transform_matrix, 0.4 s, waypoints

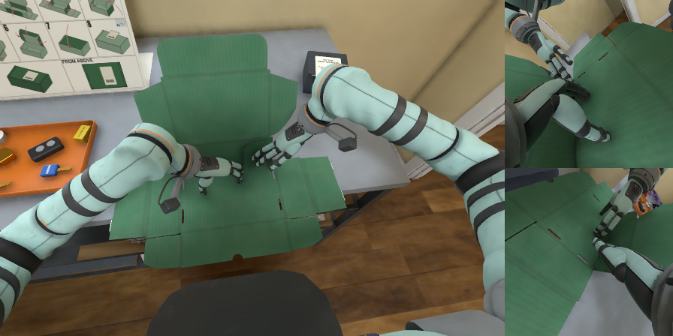R 425 -154 856, -2 -26 -97, 9 96 -26, 26, tips 46 87 62, 23 120 82, 3 131 83. L 390 18 834, 1 -2 -100, -27 96 -2, 72, tips 13 3 104, 17 -81 105, 3 -82 105. Base. Head -8 50. Camera 157 -10 1303, 50 -9 -86, -14 -99 3
right matrix: -0.996 0.085 -0.020 0.425 0.088 0.962 -0.259 -0.154 -0.003 -0.260 -0.966 0.856; gripper: 0.026; thumb: 0.046 0.087 0.062; index: 0.023 0.120 0.082; middle: 0.003 0.131 0.083
left matrix: -0.963 -0.269 0.008 0.390 -0.269 0.963 -0.018 0.018 -0.003 -0.019 -1.000 0.834; gripper: 0.072; thumb: 0.013 0.003 0.104; index: 0.017 -0.081 0.105; middle: 0.003 -0.082 0.105
base: 0.000 0.000 0.000
head: -0.139 0.865

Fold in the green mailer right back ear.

right matrix: -0.996 0.087 -0.021 0.428 0.089 0.962 -0.258 -0.155 -0.002 -0.259 -0.966 0.855; thumb: 0.047 0.088 0.063; index: 0.022 0.120 0.082; middle: 0.002 0.131 0.083
left matrix: -0.965 -0.263 -0.001 0.391 -0.263 0.965 -0.002 0.018 0.001 -0.002 -1.000 0.826; gripper: 0.057; thumb: 0.013 -0.002 0.105; index: 0.018 -0.081 0.105; middle: 0.003 -0.081 0.107
base: 0.001 0.000 0.000
